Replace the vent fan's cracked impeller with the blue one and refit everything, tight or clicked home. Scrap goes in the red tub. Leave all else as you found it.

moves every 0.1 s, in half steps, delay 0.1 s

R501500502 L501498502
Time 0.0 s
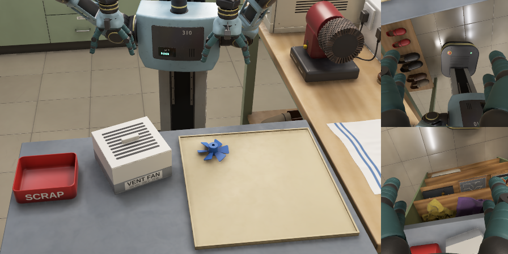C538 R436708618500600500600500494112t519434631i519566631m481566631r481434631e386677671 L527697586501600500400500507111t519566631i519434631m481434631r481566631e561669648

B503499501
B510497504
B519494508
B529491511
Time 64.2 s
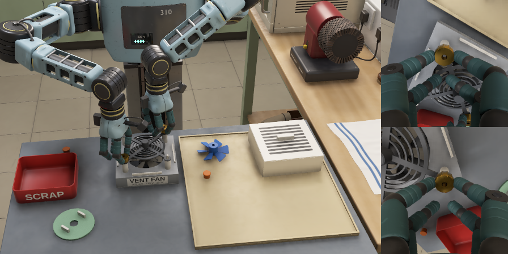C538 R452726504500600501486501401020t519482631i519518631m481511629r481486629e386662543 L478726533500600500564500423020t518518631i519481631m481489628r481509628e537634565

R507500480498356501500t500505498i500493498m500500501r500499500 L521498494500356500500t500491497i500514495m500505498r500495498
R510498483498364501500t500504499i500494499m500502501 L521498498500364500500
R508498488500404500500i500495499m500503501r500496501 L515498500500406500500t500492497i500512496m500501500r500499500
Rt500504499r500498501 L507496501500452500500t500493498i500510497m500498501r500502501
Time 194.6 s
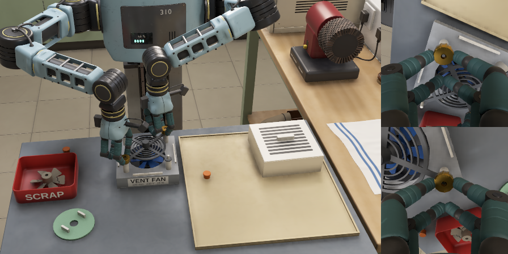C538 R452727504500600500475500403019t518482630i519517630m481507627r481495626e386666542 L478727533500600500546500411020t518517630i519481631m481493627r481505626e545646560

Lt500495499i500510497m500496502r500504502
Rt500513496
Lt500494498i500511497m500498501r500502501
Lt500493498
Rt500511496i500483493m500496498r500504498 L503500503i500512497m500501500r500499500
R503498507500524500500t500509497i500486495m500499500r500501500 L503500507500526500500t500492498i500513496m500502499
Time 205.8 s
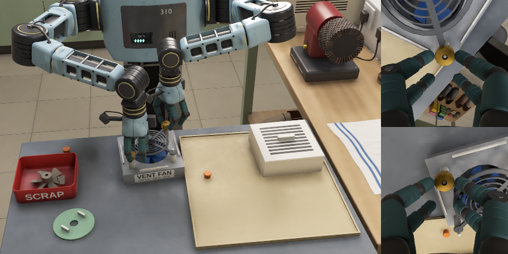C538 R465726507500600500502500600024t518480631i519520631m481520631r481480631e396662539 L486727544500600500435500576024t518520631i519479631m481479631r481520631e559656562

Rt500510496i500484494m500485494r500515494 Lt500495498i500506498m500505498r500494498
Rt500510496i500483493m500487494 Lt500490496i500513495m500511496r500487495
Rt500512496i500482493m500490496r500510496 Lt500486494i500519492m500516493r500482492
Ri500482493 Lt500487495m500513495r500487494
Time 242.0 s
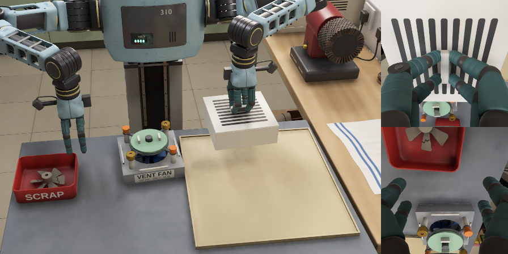C538 R423717513500600500478500598100t518442631i519558632m481558631r481442631e362659560 L530703528501600500518500402005t519511630i519490631m481490631r481512631e581646586

L340500493e400476422
L340500493
L342500493500498504500
L348502492
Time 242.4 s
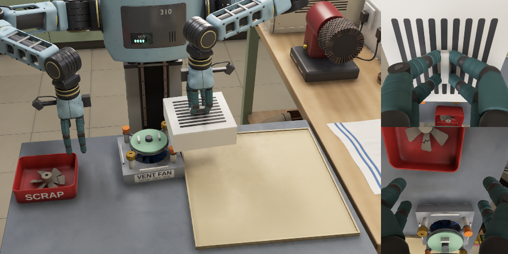C538 R423717513500600500478500598100t518442631i519558632m481558631r481442631e362659560 L503703526500600501519501402005t519511630i519490631m481490631r481512631e563641572

L359504492499498503500
L382508496499498503500
L410512497
L448510499t499481490i501530481m501530481r501470482
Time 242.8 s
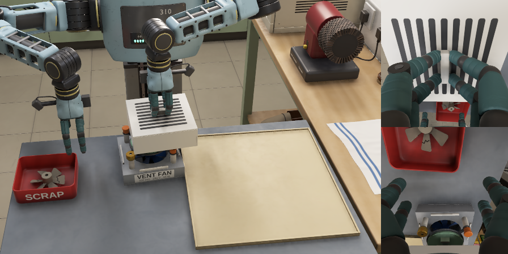C538 R423717513500600500478500598100t518442631i519558632m481558631r481442631e362659560 L478703524500600502521502402005t519511630i519490631m481490631r481512631e544641563

hold
hold
hold
hold
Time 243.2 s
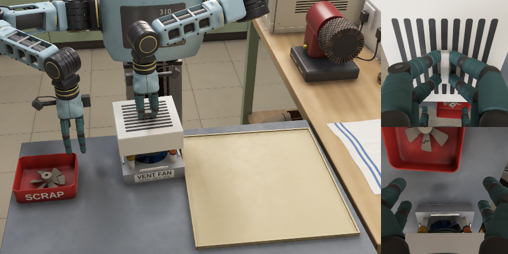C538 R423717513500600500478500598100t518442631i519558632m481558631r481442631e362659560 L471705524499600501521502402005t518511630i519490631m481490631r481512631e538642561

hold
hold
L503500503
L505500502
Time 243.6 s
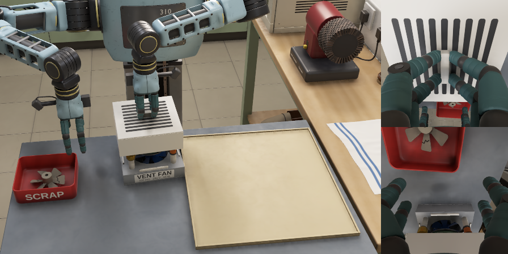C538 R423717513500600500478500598100t518442631i519558632m481558631r481442631e362659560 L471705524499600501521502402005t518511630i519490631m481490631r481512631e538642561

hold
hold
hold
L501516504
L503534503
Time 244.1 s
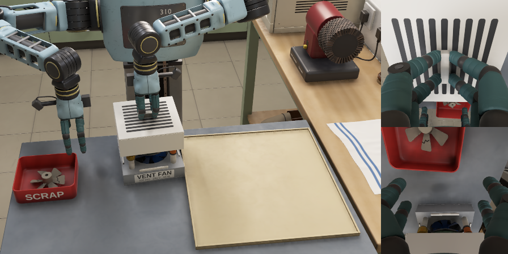C538 R423717513500600500478500598100t518442631i519558632m481558631r481442631e362659560 L471705524499600501521502402005t518511630i519490631m481490631r481512631e538642561

L503554503
L503560503
L503556503
L501546504
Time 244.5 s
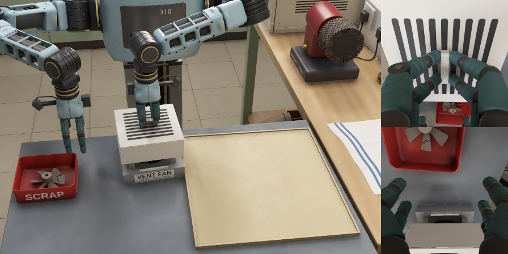C538 R423717513500600500478500598100t518442631i519558632m481558631r481442631e362659560 L471713524499600501521502402005t518511630i519490631m481490631r481512631e539645560

L501534504
L501526504
hold
hold
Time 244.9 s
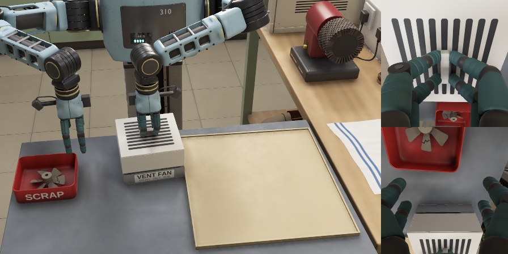C538 R423717513500600500478500598100t518442631i519558632m481558631r481442631e362659560 L471720524499600501521502402005t518511630i519490631m481490631r481512631e538648558

L501500502
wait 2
L503504501t500474485i501538470m501539470r501461472
L503510501t500473484i501540468m501541467r501460469
L503514501i501540467m501541467r501460469
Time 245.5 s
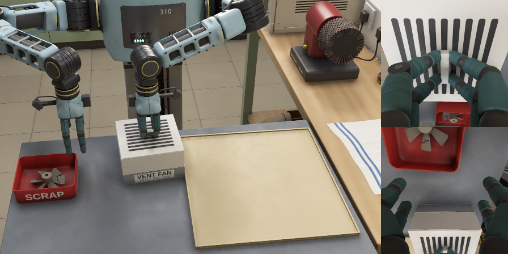C538 R423717513500600500478500598100t518442631i519558632m481558631r481442631e362659560 L471721524499600501521501402005t518511630i519490631m481490631r481511631e538648558

L503520501t500473484m501541467r501460469e495504498
L503526501
L503530501t500472482i500539469
hold
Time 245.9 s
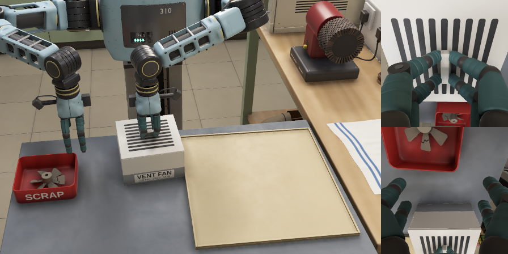C538 R423717514500600500478500598100t518442631i519558632m481558631r481442631e362659560 L471722524499600501521501402004t518511630i519490630m481490631r481511631e538648558

hold
L502518499
L500506500
L500500500
L501496502
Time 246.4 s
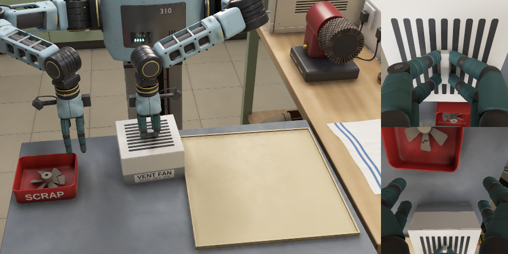C538 R423717513500600500478500598100t518442631i519558632m481558631r481442631e362659559 L471722524499600501521502402004t518511630i519490630m481490631r481511630e538648558

L501494502
hold
hold
L501498502t500468478i500544461m500545459r500455461
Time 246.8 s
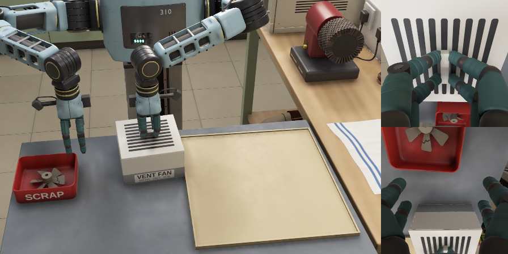C538 R423717513500600500478500598100t518442631i519558632m481558631r481442631e362659560 L471722524499600501521502402004t518511630i519490630m481490631r481511631e538648559

L498500501500496500500t500464472i500547450m500548448r500452450
L486500493500486500500t500463471i500548448m500549446r500451448
L471500486500474500500
L452500478500458500500m500549445
L444500473499448498500
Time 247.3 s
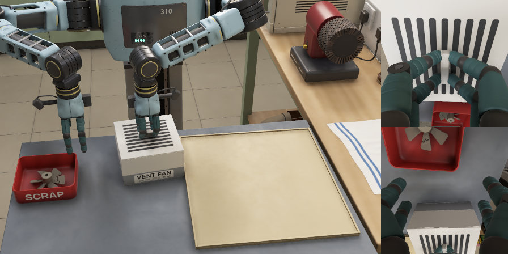C538 R423717513500600500478500598100t518442631i519558632m481558631r481442631e362659560 L470722524498600502527502404004t518511630i519490630m481490631r481511630e536648558

L446500474499450498500
L454500477500460500500
L472500485500488500500
L489500494500514500500
